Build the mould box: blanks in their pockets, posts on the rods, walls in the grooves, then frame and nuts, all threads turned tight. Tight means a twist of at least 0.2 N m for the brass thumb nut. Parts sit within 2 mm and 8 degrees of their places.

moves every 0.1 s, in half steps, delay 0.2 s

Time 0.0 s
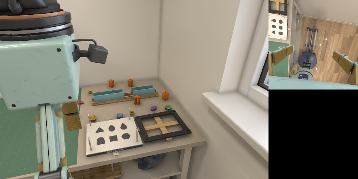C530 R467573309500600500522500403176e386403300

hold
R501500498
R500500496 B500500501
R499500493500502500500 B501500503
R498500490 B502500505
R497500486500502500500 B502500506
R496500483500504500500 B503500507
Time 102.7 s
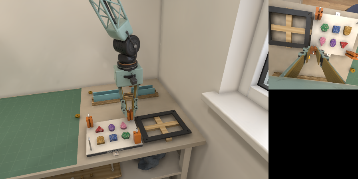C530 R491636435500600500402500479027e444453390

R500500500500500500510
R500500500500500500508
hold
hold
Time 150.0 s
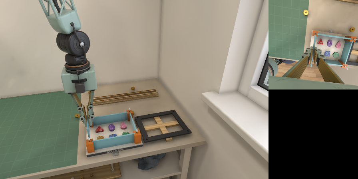C530 R446624405500600500598500521005e421428378

R500508500
R500514500
R500516500
R500516500
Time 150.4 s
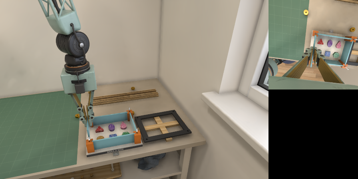C530 R446626405500600500598500521005e422429379

R500528500
R500540500
R500544500
R500540500
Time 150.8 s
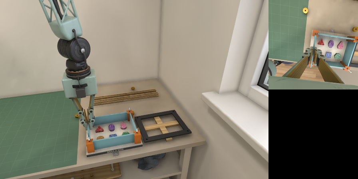C530 R446632405500600499598500521005e425434383

R500530500503500499500
R500518500
hold
hold
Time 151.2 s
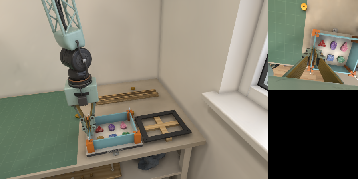C530 R446639405500600500598500521005e429439387

hold
R500502500500500500510
R500502500500500500508
hold
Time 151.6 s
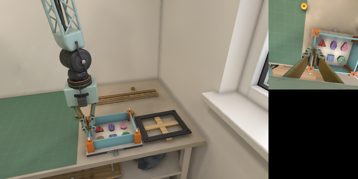C530 R446639405500600500598500521005e429439387

hold
hold
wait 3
R500484500
R500466500
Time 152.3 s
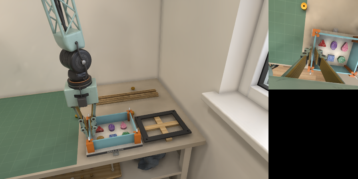C530 R446639405500600500598500521014e429439387

R500440500
R504426500499502502522
R514430497499508502500
R531450498499516502500
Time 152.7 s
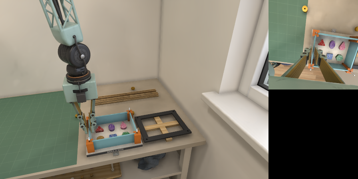C530 R446630405500600501598500521014e423430380

R557476498497530501500
R581492497497542501500
R606500497500554500500
R619500496501562498500
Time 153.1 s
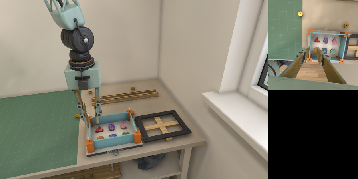C530 R455620405500600500600500504036e425427373

R623500496499564497500
R625500496499564497500
R628502495499566497500
R628500495500566496500
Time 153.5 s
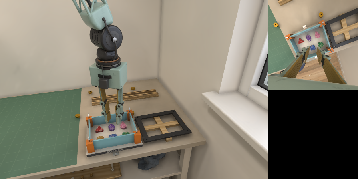C530 R481620404498600500591502459036e438433368

R627502497500564496500
R625500496500564496500
R619502496500562496500
R607504498499556493500
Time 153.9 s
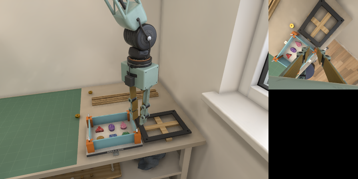C530 R508620403497600500561502421036e452442365

R583518498499542493500
R558538501500530496500
R533564499500516496500
R513580499500506494500
